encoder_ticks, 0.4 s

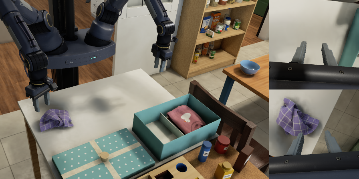R joints 30 40 23 88 -41 58 -17, 507 -340 149, -1 1 -100, 46 -89 -1, 47. L joints -11 36 -24 90 -7 54 88, 509 277 194, 0 0 -100, 100 3 0, 35. Torso joints 562. Base. Camera 1465 -562 945, -66 48 -58, 53 84 10
2391,2499,2310,3048,1582,2705,1858,47,1921,2459,1774,3069,1963,2658,3046,35,562,0,0,2048

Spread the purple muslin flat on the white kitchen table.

2416,2588,2314,3006,1524,2671,1766,47,1921,2460,1774,3069,1963,2658,3046,35,563,0,0,2048
